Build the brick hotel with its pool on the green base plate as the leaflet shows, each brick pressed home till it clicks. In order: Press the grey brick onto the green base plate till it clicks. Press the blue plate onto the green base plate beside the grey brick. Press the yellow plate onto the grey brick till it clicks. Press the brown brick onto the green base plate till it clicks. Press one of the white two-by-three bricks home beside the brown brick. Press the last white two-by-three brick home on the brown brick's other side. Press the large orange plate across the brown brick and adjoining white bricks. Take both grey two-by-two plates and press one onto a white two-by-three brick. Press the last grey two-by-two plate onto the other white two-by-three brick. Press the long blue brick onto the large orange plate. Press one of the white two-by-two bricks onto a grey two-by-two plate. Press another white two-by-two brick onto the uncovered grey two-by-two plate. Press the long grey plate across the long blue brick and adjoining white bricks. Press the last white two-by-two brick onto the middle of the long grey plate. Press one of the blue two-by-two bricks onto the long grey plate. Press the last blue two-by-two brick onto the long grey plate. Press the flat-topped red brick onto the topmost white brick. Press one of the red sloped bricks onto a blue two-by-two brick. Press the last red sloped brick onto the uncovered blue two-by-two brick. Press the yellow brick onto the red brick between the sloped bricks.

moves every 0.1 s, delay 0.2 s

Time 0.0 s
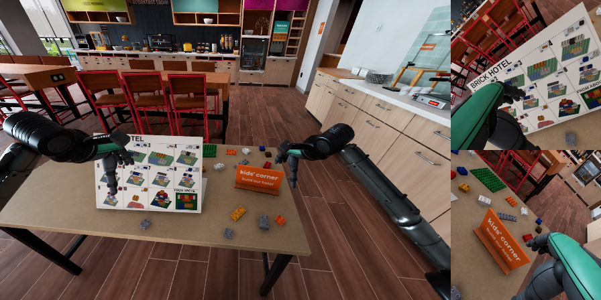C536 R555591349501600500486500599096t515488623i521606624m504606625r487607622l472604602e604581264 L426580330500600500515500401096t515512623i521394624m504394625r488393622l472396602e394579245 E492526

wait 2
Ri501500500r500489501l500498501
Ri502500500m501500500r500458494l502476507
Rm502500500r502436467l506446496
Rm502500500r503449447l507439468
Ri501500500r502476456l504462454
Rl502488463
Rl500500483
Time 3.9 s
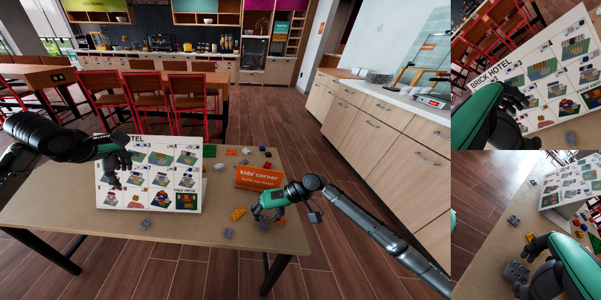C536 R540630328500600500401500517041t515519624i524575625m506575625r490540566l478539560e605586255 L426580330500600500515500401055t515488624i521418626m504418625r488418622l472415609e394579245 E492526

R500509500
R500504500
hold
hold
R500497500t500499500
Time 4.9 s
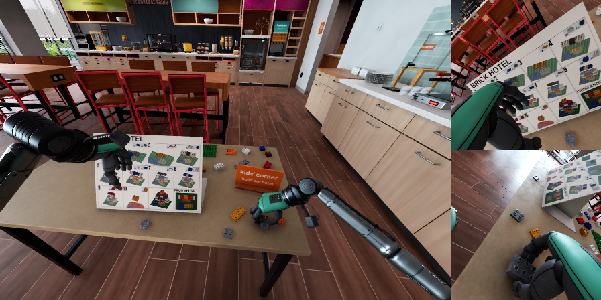C536 R540635329500600500401500516035t515522624i524572625m506572625r490540566l478539560e604587254 L426580330500600500515500401055t515488624i521418626m504418625r488418622l472415609e394579245 E492526

Rt500503500i500496500m500496500
Rt500503500i500496500m500496500
Rt500498500i500498500m500499500
Rt501513497i499494498m500495498r500500499l501500499
Rt502528491i498488496m500488495r500500497l501500497
Rt504539484i498483494m500483493
Rt504536485r500500497l501500497
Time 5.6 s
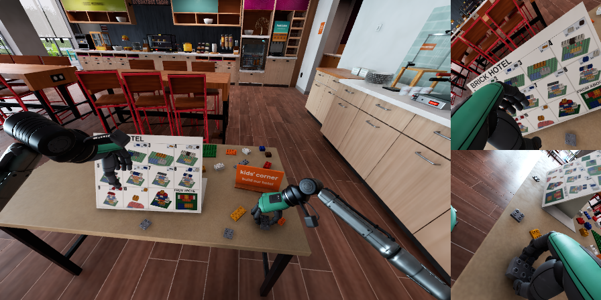C536 R540635329500600500401500516029t515524624i524567625m506568625r490540566l479539560e604587254 L426580330500600500515500401055t515488624i521418626m504418625r488418622l472415609e394579245 E492526

Rt504536485i498481494m499482493r500500497l501500497
hold
R500499500r500500497l500500498
Rr500500497l500500498
hold
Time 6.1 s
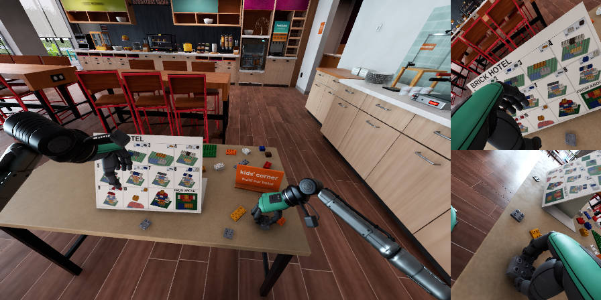C536 R540635328500600500401500516025t515527624i524567625m507567625r490540561l479539555e604587254 L426580330500600500515500401055t515488624i521418626m504418625r488418622l472415609e394579245 E492526

Rr500501498l500501498
hold
R499498499 L501499498
R494492497500502500500r500501499l500501499 L505499490
R486486493500505500500 L508499483
R472486487500510500500 L509499481
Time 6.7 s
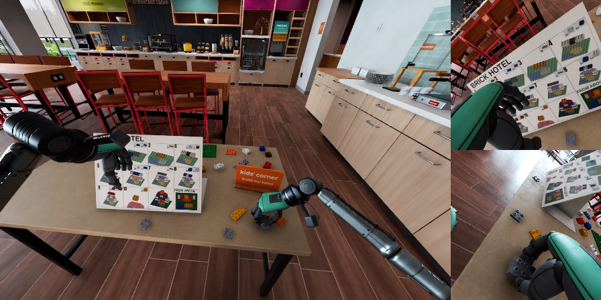C536 R540634328500600500401500516025t515527624i524567625m507567625r490540558l479540552e604587254 L427580329500600500515500401055t515488624i521418626m504418625r488418622l472415609e394580244 E492526

R460490481500513501500r499501499l500501499 L507500484
R454492478500515501500 L504500490
R453493477499516500500
R452492478500516500500r500502499e476521495
R452492478500516500500 L500499501500501499500
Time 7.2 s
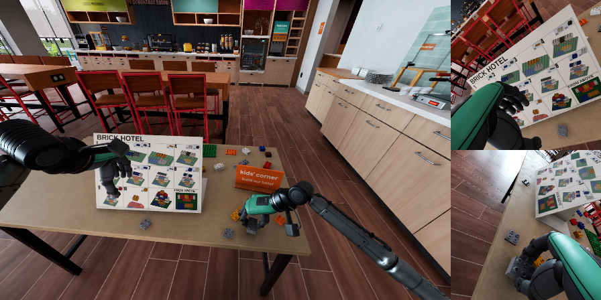C536 R522629320500600500407500537025t515527624i524567625m507567625r490542556l478542551e600592252 L430580322499600500515500401055t515488624i521418626m504418625r488418622l472415609e393581241 E492526

R453493477500516500500
R453492478500516500500 L500500500500500500500
R453493478500516500500
R454493479500516500500
R455493479501515500500
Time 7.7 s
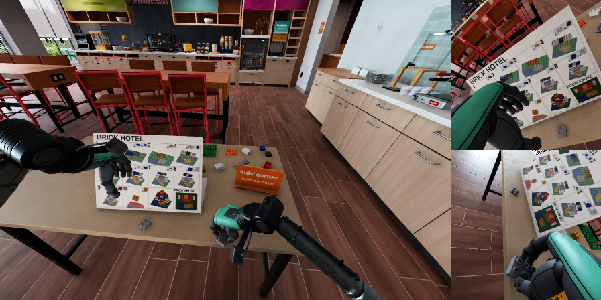C536 R500625310500600499420500560025t515527624i524567625m507567625r490543556l478542550e586601250 L430579322500600500514500401055t515488624i521418626m504418625r488418622l472415609e393581241 E492526

R457493480501514500500
R463494483500512500500e464506501
R472495487500510500500e476501508
R485497493e489499508
Re497499504
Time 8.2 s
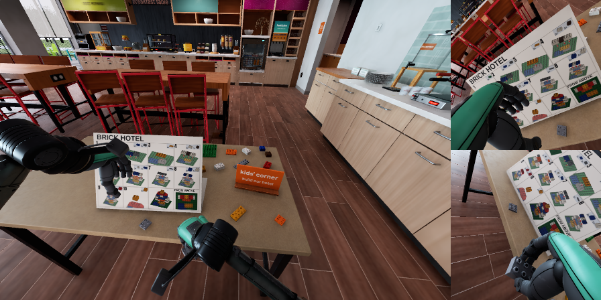C536 R476622299500600500441500580025t515527624i524567625m507567625r490543556l478542550e562608249 L430580322500600500515500401055t515488624i521418626m504418625r488418622l472415609e393581241 E492526

hold
R501500500500500500500
hold
B500498502
B499494505
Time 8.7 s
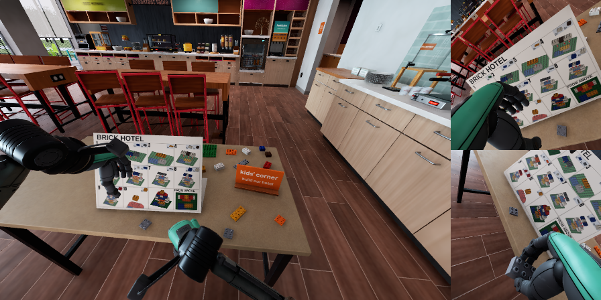C536 R474622298500600500443500582025t515527624i524567625m507567625r490543556l478542550e561608250 L430580322500600500515500401055t515488624i521418626m504418625r488418622l472415609e393581241 E492526

B497489508
B496485511
B496480514
B495476518
B494472521
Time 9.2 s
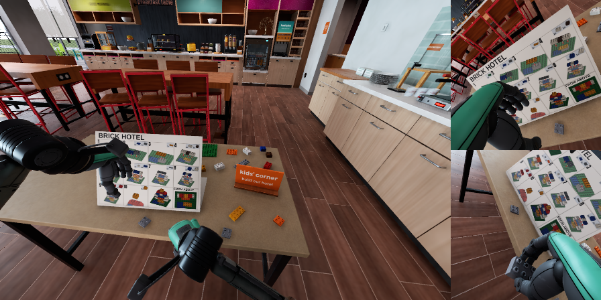C536 R474622298500600500443500582025t515527624i524567625m507567625r490543556l478542550e561608250 L430580322500600500515500401055t515488624i521418626m504418625r488418622l472415609e392581242 E492526

B494468524
Rt505536485m499482492 B493463527
B492459530
B492456532
B491453535
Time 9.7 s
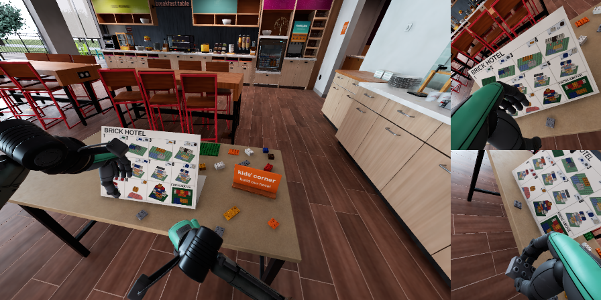C536 R474622298500600500443500582025t515527624i524567625m507567625r490543556l478542550e560608250 L430580322500600500515500401055t515488624i521418626m504418625r488418622l472415609e392581243 E492526

R500500500 B490450537
B490447539
B490444541
B490442543
B489440545
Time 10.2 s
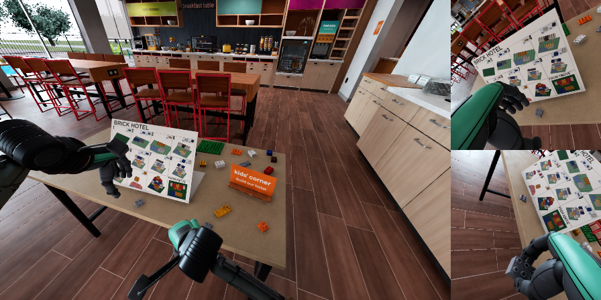C536 R474622298500600500443500582025t516527624i524567625m507567625r490543556l478542550e559608250 L430580322500600500515500401055t515488624i521418626m504418625r488418622l472415609e391581243 E492526

B489439546
B489437546
B489436547
B488435548
B488435548
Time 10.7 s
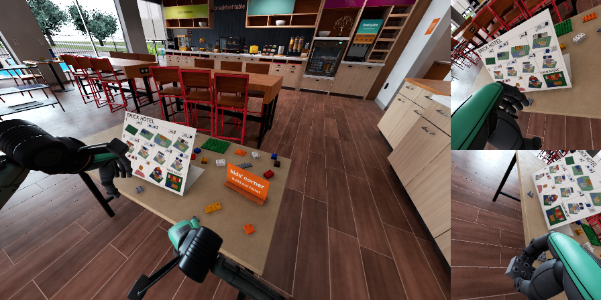C536 R474622298500600500443500582025t516527624i524567625m507567625r490543556l478542550e559608250 L430580322500600500515500401055t515488624i521418626m504418625r488418622l472415609e391581244 E492526

B489435548
B489436548
L500500501 B488436547
B488437546
B489439545
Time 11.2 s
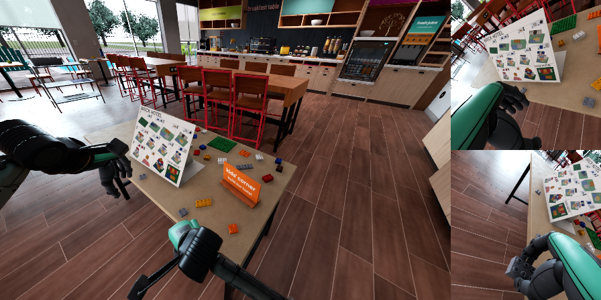C536 R474622298500600500443500582025t516527624i524567625m507567625r490543556l478542550e558608250 L430580322500600500515500401055t515488624i521418626m504418625r488418622l472415609e390581243 E492526

B490440544
B490442543
B490444542
B490447539
B490450537
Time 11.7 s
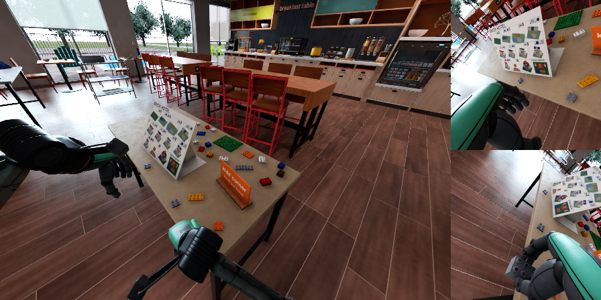C536 R474622298500600500443500582025t516527624i524567625m507567625r490543556l478542550e559608249 L430579322500600500515500401055t515488624i521418626m504418625r488418622l472415609e391581243 E492526

B491453535
B492456533
B492460530
B492464527
B493467524
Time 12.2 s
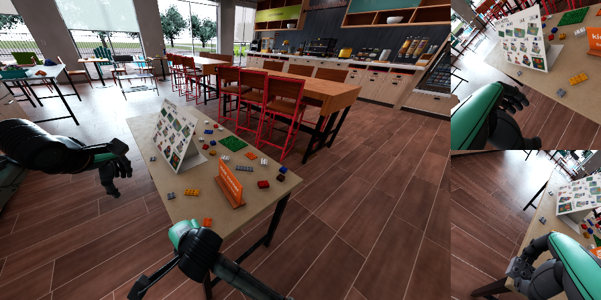C536 R474622298500600500443500582025t516527624i524567625m507567625r490543556l478542550e561608250 L430579322500600500515500401055t515488624i521418626m504418625r488418622l472415609e393581241 E492526

B495471521
B495476518
B496480515
B497484512
B498489508
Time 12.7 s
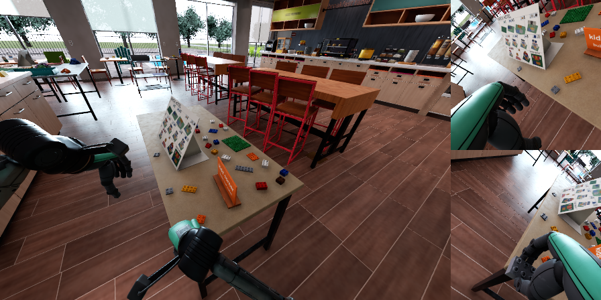C536 R474622298499600500443500582025t516527624i524567625m507567625r490543556l478542550e560608250 L430579322500600500515500401055t515488624i521418626m504418625r488418622l472415609e392581242 E492526

B498494504
hold
B500497502
B500495504
B500491507
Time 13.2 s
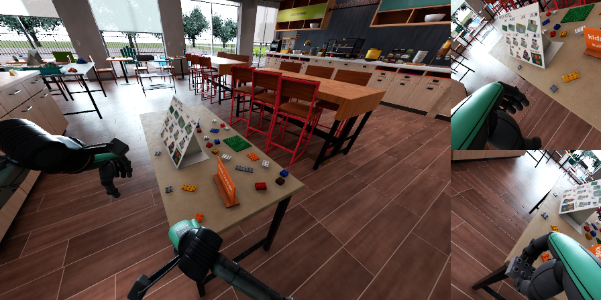C536 R474622298500600500443500582025t516527624i524567625m507567625r490543556l478542550e561608250 L430579322500600500515500401055t515488624i521418626m504418625r488418622l472415609e393581241 E492526

B500487509
B500483512
B500480514
B500477517
B500473519
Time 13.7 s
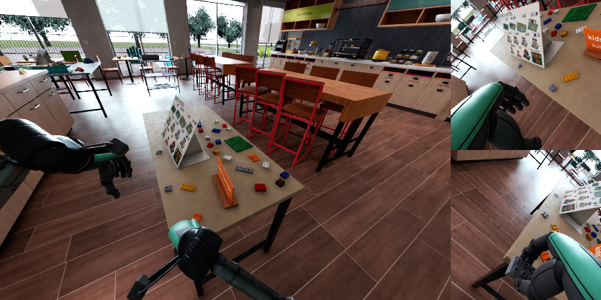C536 R474622298500600500443500582025t516527624i524567625m507567625r490543556l478542550e560608250 L430580322500600500515500401055t515488624i521418626m504418625r488418622l472415609e392581242 E492526

B500470521
B500466524
B500463526
B501460528
B501457531
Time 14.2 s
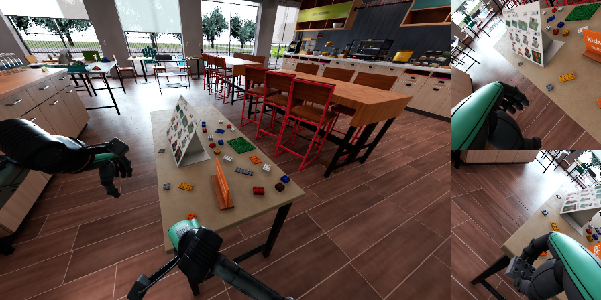C536 R474622298500600500443500582025t516527624i524567625m507567625r490543556l478542550e560608249 L430580322500600500515500401055t515488624i521418626m504418625r488418622l472415609e392581242 E492526

B501454533
B500452534
B501449536
B501446539
B501444540
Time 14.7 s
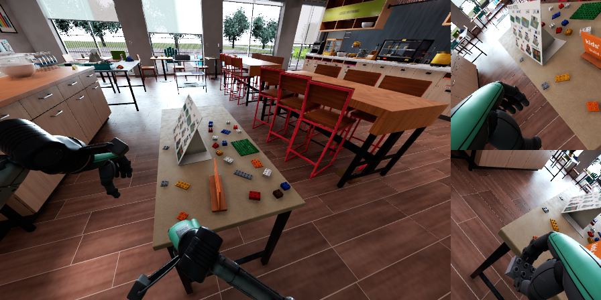C536 R474622298500600500443500582025t516527624i524567625m507567625r490543556l478542550e561608250 L430580322500600500515500401055t515488624i521418626m504418625r488418622l472415609e393581241 E492526

B501442541
B502440543
B502437545
B501436546
B501434547
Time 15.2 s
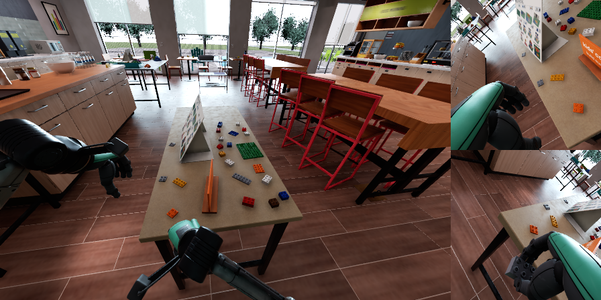C536 R474622298500600500443500582025t516527624i524567625m507567625r490543556l478542550e559608249 L430579322500600500515500401055t515488624i521418626m504418625r488418622l472415609e391581243 E492526

B502433548
B502431549
Ri498482494m498482492 B502430550
B502428550
B502428551
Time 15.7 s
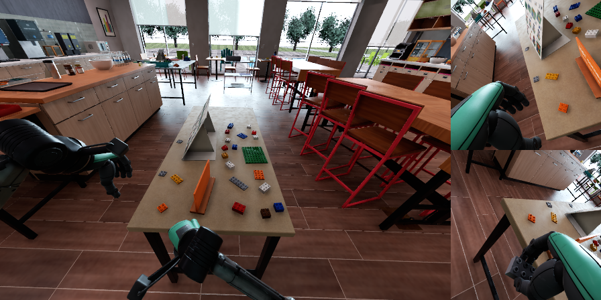C536 R474622298500600500443500582025t516527624i524567625m507567625r490543556l478542550e558608249 L430580322500600500515500401055t515488624i521418626m504418625r488418622l472415609e390581243 E492526

B502428552
B503427552
B503426552
B502426552
B502427552
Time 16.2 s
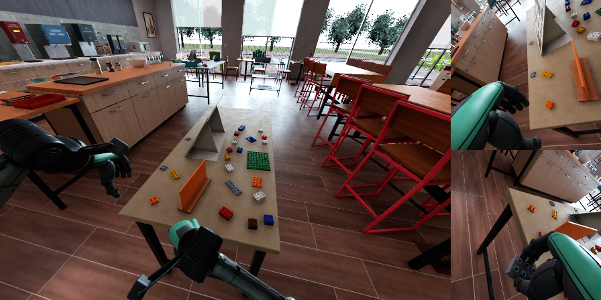C536 R474622298500600500443500582025t516526624i524567625m505567625r490543556l478542550e561608250 L430580322500600500515500401055t515488624i521418626m504418625r488418622l472415609e393581241 E492526

B502427552
B502427552
Rt503536484m500483493 B502427552
B503428551
B502429551
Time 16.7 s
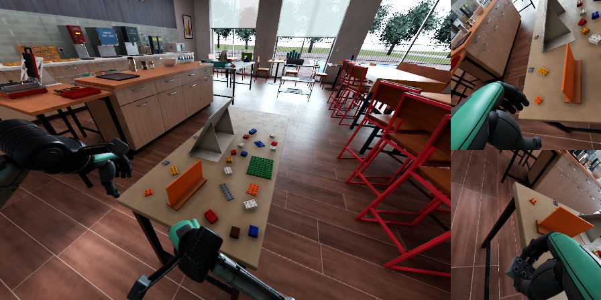C536 R474622298500600500443500582025t516526624i524567625m505567625r490543556l478542550e558608249 L430579322500600500515500401055t515488624i521418626m504418625r488418622l472415609e390581243 E492526

B502431550
B502432549
B502433547
B501434546
B502436545
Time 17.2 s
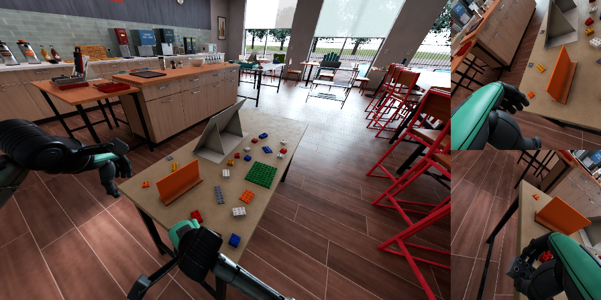C536 R474622298500600500443500582025t516527624i524567625m505567625r490543556l478542550e558608249 L430579322500600500515500401055t515488624i521418626m504418625r488418622l472415609e390581243 E492526

B502438544
B501440543
B501442541
Rt502536485 B501445540
B501447538
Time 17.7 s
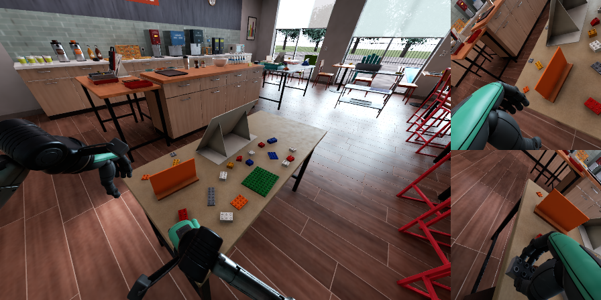C536 R474622298500600500443500582025t516527624i524567625m505567625r490543556l478542550e559608249 L430580322500600500515500401055t515488624i521418626m504418625r488418622l472415609e391581242 E492526

B501450536
B501452534
B501455532
B500458530
B500461527
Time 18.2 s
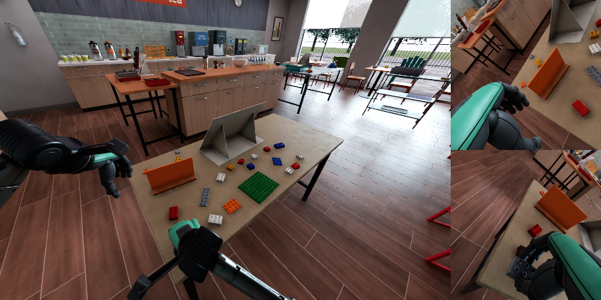C536 R474622298500600500443500582025t515527624i524567625m505567625r490543556l478542550e559608249 L430580322500600500515500401055t515488624i521418626m504418625r488418622l472415609e391581242 E492526

B500464525
B500468523
B500471521
B500474519
B500477516
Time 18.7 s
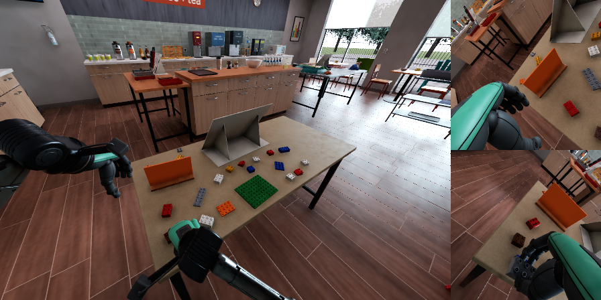C536 R474622298500600500443500582025t515527624i524567625m505567625r490543556l478542550e560608249 L430579322500600500515500401055t515488624i521418626m504418625r488418622l472415609e392581242 E492526

B500481514
B500484511
B500488509
B500492506
B500495503
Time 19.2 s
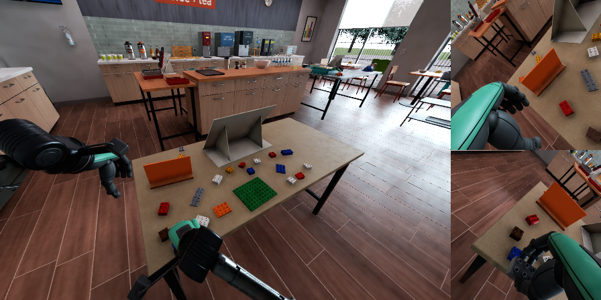C536 R474622298500600500443500582025t515527624i524567625m505567625r490543556l478542550e560608250 L430579322500600500515500401055t515488624i521418626m504418625r488418622l472415609e392581241 E492526

hold
hold
hold
hold
B502498500
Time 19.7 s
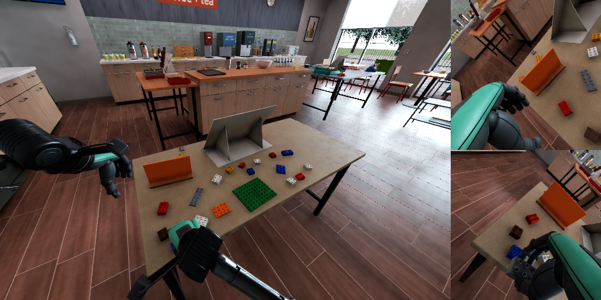C536 R474622298500600500443500582025t515527624i524567625m505567625r490543556l478542550e561608250 L430580322500600500515500401055t515488624i521418626m504418625r488418622l472415609e393581241 E492526

B507493500
B514487500
B520482500
B526477500
B531472500
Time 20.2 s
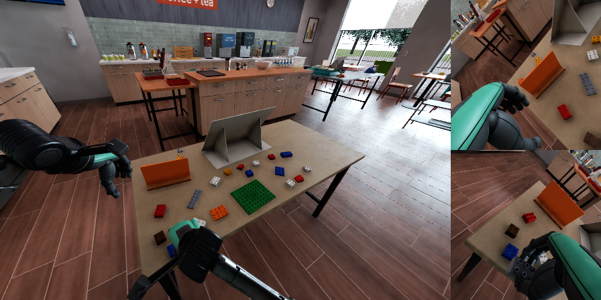C535 R474622298500600500443500582025t515527624i524567625m505567625r490543556l478542550e561608250 L430579322500600501515501401055t515488624i521418626m504418625r488418622l472415609e393581241 E492526

B535467501
B538464501
B540462500
B542460500
B543459501
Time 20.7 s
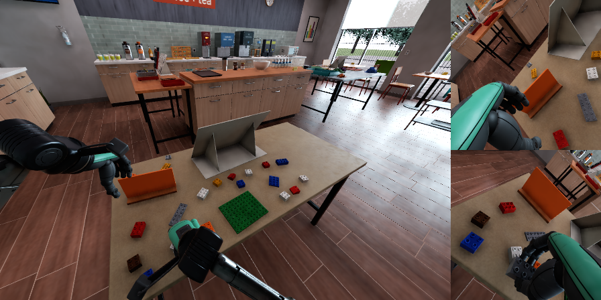C536 R474622298500600500443500582025t515527624i524567625m505567625r490543556l478542550e560608248 L430579322500600500515500401055t515488624i521418626m504418625r488418622l472415609e392581239 E492526

B544460501
B542461500
B539463500
B536466500
B532470500
